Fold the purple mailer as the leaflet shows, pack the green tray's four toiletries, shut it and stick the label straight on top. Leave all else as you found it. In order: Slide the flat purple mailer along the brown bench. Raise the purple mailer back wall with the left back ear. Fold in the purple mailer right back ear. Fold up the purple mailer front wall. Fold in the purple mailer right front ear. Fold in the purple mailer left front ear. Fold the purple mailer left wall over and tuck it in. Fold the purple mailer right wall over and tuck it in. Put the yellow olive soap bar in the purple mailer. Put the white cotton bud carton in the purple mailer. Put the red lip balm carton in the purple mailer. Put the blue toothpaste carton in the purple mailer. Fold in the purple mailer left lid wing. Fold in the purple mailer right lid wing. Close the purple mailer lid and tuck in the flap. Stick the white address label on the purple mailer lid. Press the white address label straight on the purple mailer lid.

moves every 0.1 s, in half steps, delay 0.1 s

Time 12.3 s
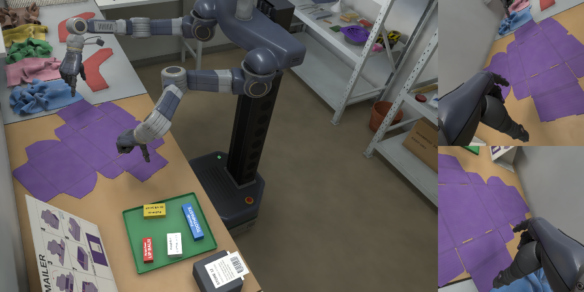C546 R372734549500600500487500401069t515489623i515604624m506543574r490540566l479539559e427704625 L443734460500600500589500454069t515510624i515396624m506457574r490460566l479461560e475699516

L504500499500500500500e513560480
Le515556478
L503500501
R503498501 Le505514492
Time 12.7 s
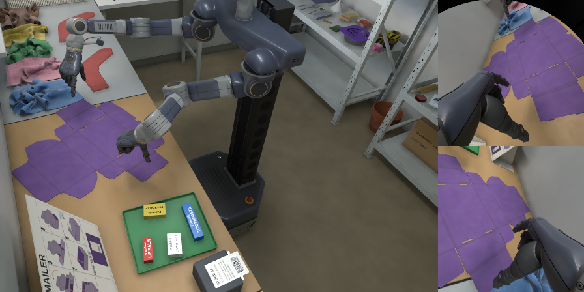C546 R372734548500600500487500401069t515489623i515604624m506543574r490540566l479539559e427704625 L443734460500600500589500454069t515510624i515396624m506457574r490460566l479461560e477710513

hold
hold
hold
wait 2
Re502518484
